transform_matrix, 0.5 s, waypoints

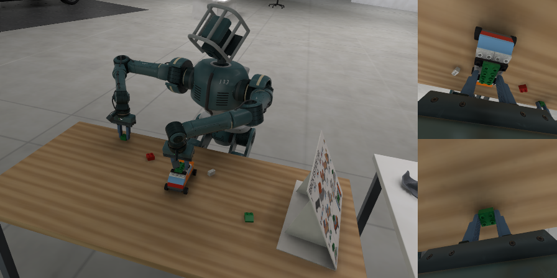R 329 -360 18, 0 0 -100, 15 -99 0, 31. L 498 56 98, -38 -8 -92, 21 -98 0, 40. Base. Camera 1407 548 828, -80 -33 -50, -42 90 7
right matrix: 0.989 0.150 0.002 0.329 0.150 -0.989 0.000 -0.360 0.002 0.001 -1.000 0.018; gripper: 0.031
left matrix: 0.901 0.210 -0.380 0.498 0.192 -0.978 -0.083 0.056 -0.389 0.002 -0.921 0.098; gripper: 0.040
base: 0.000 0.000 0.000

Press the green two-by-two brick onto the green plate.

right matrix: 0.989 0.150 0.001 0.332 0.150 -0.989 0.000 -0.351 0.001 0.000 -1.000 0.042; gripper: 0.001
left matrix: 0.903 0.218 -0.370 0.500 0.202 -0.976 -0.082 0.069 -0.379 -0.001 -0.926 0.120
